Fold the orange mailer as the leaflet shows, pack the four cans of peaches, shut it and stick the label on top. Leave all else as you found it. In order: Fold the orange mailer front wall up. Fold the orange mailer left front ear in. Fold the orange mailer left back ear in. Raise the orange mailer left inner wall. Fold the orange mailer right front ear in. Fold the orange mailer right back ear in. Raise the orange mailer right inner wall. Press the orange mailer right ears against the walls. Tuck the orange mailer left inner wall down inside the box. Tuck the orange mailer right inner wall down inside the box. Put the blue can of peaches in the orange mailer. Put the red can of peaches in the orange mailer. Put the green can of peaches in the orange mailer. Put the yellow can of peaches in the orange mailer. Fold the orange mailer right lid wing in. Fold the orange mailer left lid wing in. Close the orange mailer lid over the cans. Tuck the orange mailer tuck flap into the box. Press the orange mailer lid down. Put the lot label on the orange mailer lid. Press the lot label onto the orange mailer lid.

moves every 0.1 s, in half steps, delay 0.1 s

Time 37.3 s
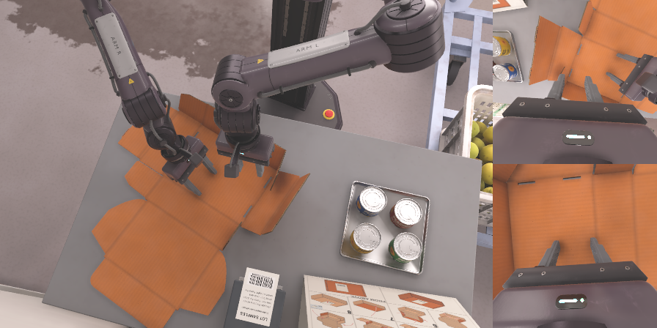C569 R470779342540587473445500417060e417682423 L498739337508599488404511524039e560642354

L479516520508464508500
L480518518507464508505
L480520516507464506500
L482524517509464506505
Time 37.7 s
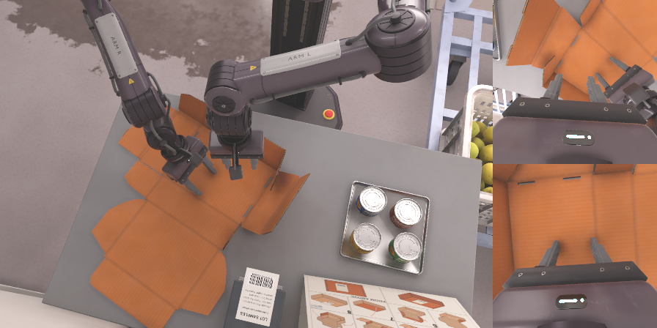C569 R470779342540587473445500417060e417682423 L493743341506600496400506497049e557647353

L484528515508464508500
L487530512507466508505
L490530508507466506500
L492530507509464506505
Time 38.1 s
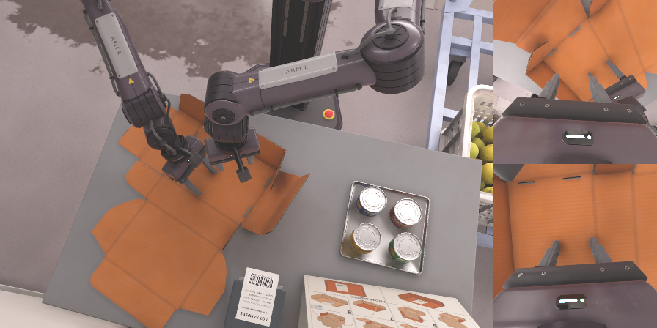C569 R470779342540587473445500417060e417682423 L490749344501600502405501470059e558654352

L495532505508464508500
L497534503508464508505
L497534503507464508500e513526497
L497534503507464506505
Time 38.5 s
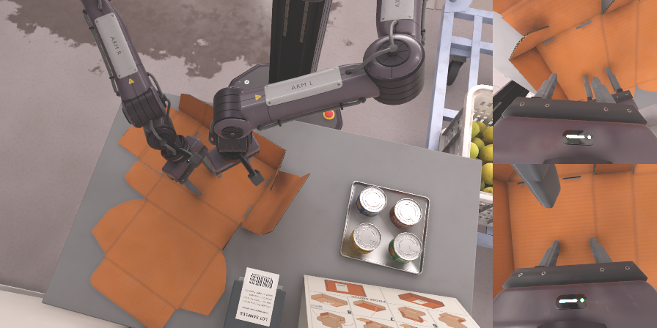C569 R470779342540587473445500417060e417682423 L489757344494600508417499445069e561661351

L497534503509466506500
L497534503508466508505
L498534502507464508500
L495538503507466506500
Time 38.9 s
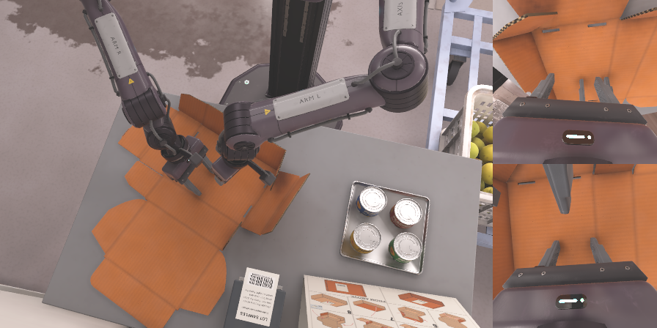C569 R470779342540587473445500417060e417682423 L488764345486598511435499424079e565668351

L493558505505476505500
L490574506503488503500
L495552505
L498516502
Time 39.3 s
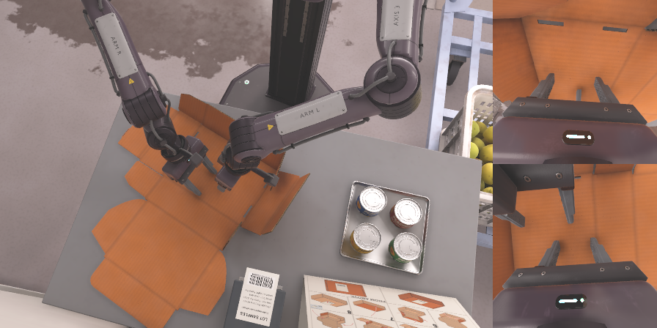C569 R470779342540587473445500417060e417682423 L486777346483598512444501417079e563677352

L500500500498500502500
hold
L502500500500500500500
hold
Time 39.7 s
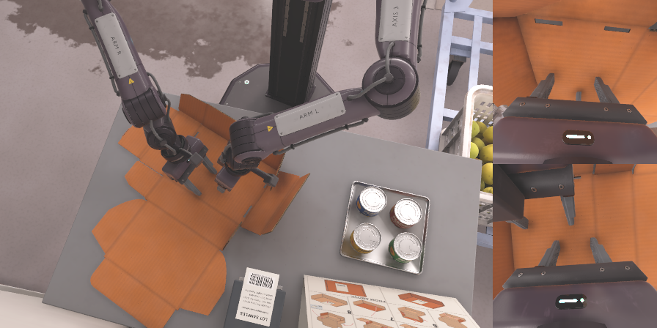C569 R470779342540587473445500417060e417682423 L486777346483598511444500417079e564677352

L500508500
L502518500
L502522502
R501520513501500504495 L502520500
